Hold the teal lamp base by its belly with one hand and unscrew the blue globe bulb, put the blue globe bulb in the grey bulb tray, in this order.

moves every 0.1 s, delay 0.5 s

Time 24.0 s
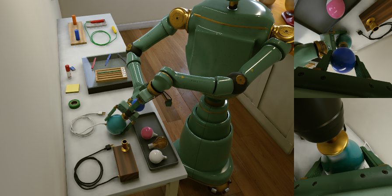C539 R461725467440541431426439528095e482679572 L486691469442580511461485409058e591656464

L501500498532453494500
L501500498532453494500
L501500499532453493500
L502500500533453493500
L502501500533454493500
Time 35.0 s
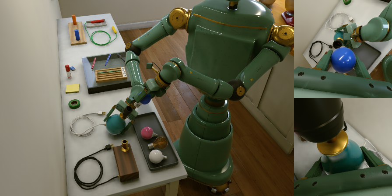C539 R460726467446548431418450529095e479675574 L494685474440580504571551548058e594669469

R496505501497500485500 L502529508470537498500e503496493
R497503501498500488500 L501530504471538497500e502493492
R499501502499500492500 L501530502471537497500e501494494
R500500501499500496500 L501529501472536497500
R500502500499500498515 L502527501474534497500e500500500
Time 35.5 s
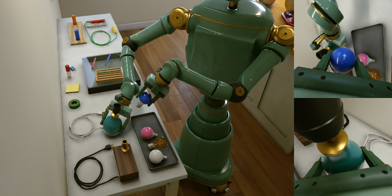C539 R457729468464558427407482532095e475669575 L494698484439579495575556464058e597671468

L502520500480526497500e500501501
R501501501 L501513500487517498500
L500506501494508499500
hold
hold
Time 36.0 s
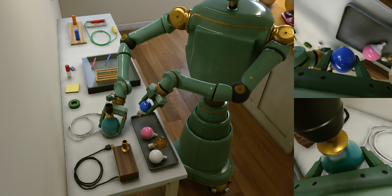C539 R456731468474562426405499532095e474667575 L494714486439579494530516406058e597669466

hold
hold
hold
hold
hold
